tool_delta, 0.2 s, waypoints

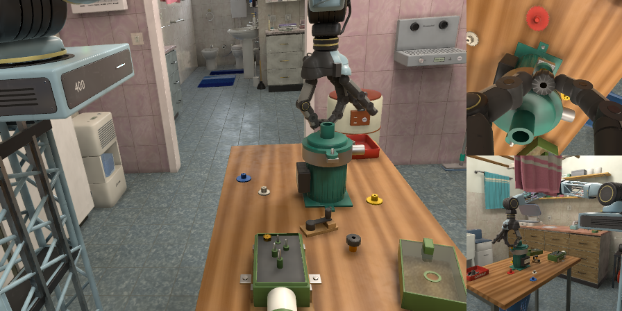R 215 301 906, 0 100 0, 97 0 26, 23, tips 0 -25 176, 30 125 157, 0 21 178, -30 124 157. Base. Camera 488, -3 39 92, 100 7 0

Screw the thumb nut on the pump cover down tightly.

R500500500500500500482t500539478i500492506m500445461r500493506 B500500500
